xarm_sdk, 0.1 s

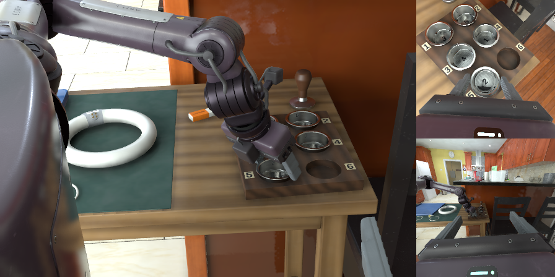R 406 -65 322, 29 95 -7, 95 -28 12, 110. L 443 463 40, 42 29 -86, 56 -83 0, 70. Camera 179 -343 596, 15 85 -51, 98 -21 -5
right.set_servo_cartesian([405.9, -65.2, 322.3, 121.5, -82.1, 131.7])
right.set_gripper_position(850)
left.set_servo_cartesian([442.9, 462.5, 40.5, -179.7, -30.6, 33.6])
left.set_gripper_position(541)

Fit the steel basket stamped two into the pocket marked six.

right.set_servo_cartesian([405.7, -65.2, 322.4, 120.9, -82.1, 132.3])
left.set_servo_cartesian([442.8, 462.5, 40.5, -179.7, -30.7, 33.5])
left.set_gripper_position(471)
